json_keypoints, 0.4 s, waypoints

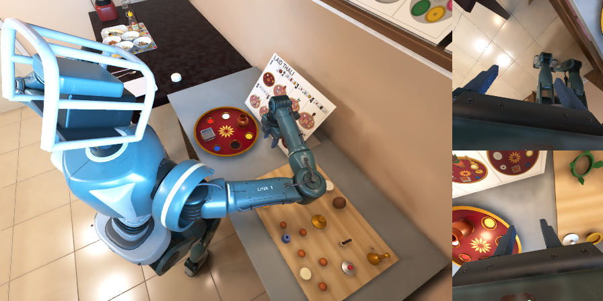R 485 -278 121, 1 1 -100, -53 -85 -1, 48. L 247 329 238, 0 0 -100, 0 -100 0, 110. Base. Camera -77 -417 848, 48 31 -82, 53 -85 -1
{"right": {"points": [484.4, -278.8, 241.2, 503.2, -249.0, 121.5, 467.1, -307.1, 121.0]}, "left": {"points": [247.2, 328.9, 358.0, 247.3, 263.8, 238.0, 247.1, 393.8, 237.9]}, "base": [0.0, 0.0, 0.000]}

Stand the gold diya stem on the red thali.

{"right": {"points": [406.4, -415.1, 243.3, 424.4, -385.4, 123.5, 388.3, -443.5, 123.2]}, "left": {"points": [247.1, 328.7, 358.1, 247.3, 263.7, 238.1, 247.1, 393.7, 238.1]}, "base": [-0.1, -0.1, 0.000]}
